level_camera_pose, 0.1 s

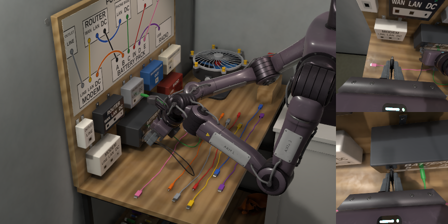R -85 1021 1555, -52 82 24, 42 0 91, 10. L -63 910 1363, -52 82 24, 41 -1 91, 10. Base. Camera 1085, 0 50 86, 100 1 0
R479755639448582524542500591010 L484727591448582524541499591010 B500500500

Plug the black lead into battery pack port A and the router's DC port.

R479755639447581525541500591021 L484728591448582524541499591000 B501500500
